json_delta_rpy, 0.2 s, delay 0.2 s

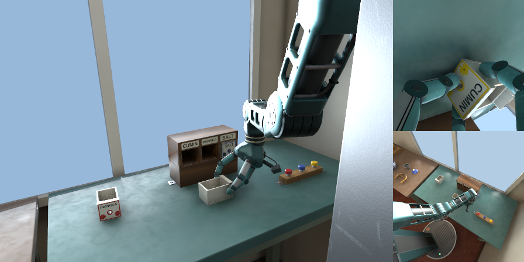R 470 83 22, -25 59 -77, -30 71 64, 40, tips 0 -8 153, 33 19 155, -34 19 155. Base. Camera -251 217 430, 95 -6 -30, -7 -100 -4

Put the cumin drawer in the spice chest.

{"arm": {"position": {"x": 0.2, "y": 0.1, "z": 6.9}, "rotation": {"roll": 0.1, "pitch": 0.0, "yaw": -0.5}, "grip": 0.16, "thumb": {"thumb_x": 0.0, "thumb_y": -4.8, "thumb_z": 4.4}}}
